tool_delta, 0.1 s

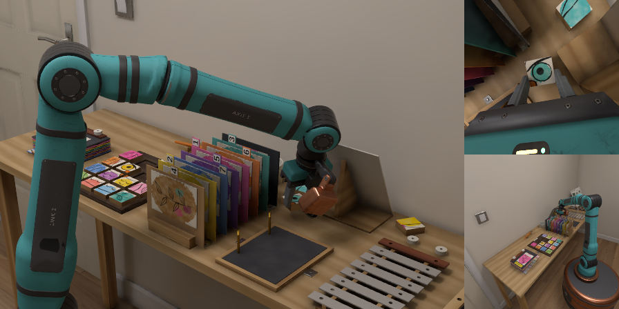R 160 760 1456, -15 94 30, 90 0 43, 49. Camera 817, 0 40 92, 100 0 0

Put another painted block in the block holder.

R529499421501500498490
